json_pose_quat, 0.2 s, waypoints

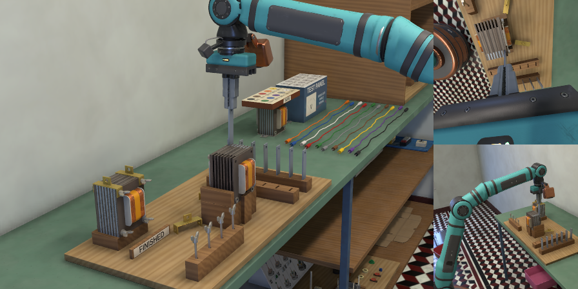R 818 113 292, 0 5 -100, 99 15 0, 3. Base. Camera -61 1214 653, 61 -73 -31, -77 -64 -3
{"arm": {"position": [0.818, 0.113, 0.292], "rotation": [0.019, -0.653, -0.757, -0.019], "gripper": 0.003}, "base": [0.000, 0.000, 0.000]}

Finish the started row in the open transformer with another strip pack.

{"arm": {"position": [0.816, 0.116, 0.256], "rotation": [0.019, -0.653, -0.757, -0.017], "gripper": 0.000}}
